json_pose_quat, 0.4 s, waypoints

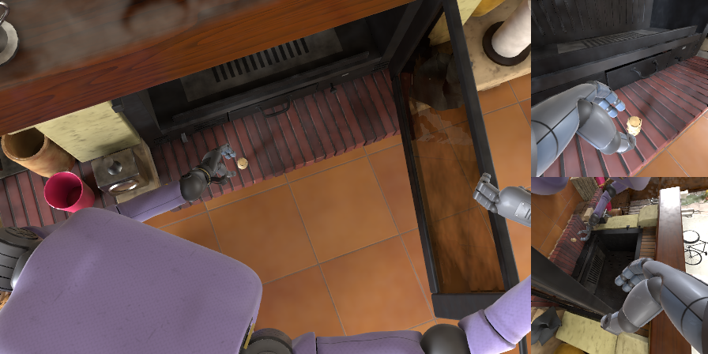R 645 -555 648, 69 10 -71, -13 99 1, 54, tips 17 5 105, 26 75 106, 7 75 106. L 624 20 86, 22 -53 -82, -87 -48 8, 42, tips 17 -11 105, 26 -69 107, 7 -69 107. Camera 299 -204 1615, 21 7 -98, 36 -93 1
{"right": {"position": [0.645, -0.555, 0.648], "rotation": [0.377, -0.060, 0.924, 0.031], "gripper": 0.054, "thumb": [0.017, 0.005, 0.105], "index": [0.026, 0.075, 0.106], "middle": [0.007, 0.075, 0.106]}, "left": {"position": [0.624, 0.020, 0.086], "rotation": [0.183, 0.828, -0.475, 0.235], "gripper": 0.042, "thumb": [0.017, -0.011, 0.105], "index": [0.026, -0.069, 0.107], "middle": [0.007, -0.069, 0.107]}}

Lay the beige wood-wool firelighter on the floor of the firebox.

{"right": {"position": [0.646, -0.555, 0.648], "index": [0.026, 0.076, 0.106]}, "left": {"position": [0.617, 0.014, 0.073], "rotation": [0.175, 0.850, -0.423, 0.261], "gripper": 0.046, "thumb": [0.017, -0.010, 0.105], "index": [0.026, -0.071, 0.107], "middle": [0.007, -0.071, 0.107]}}
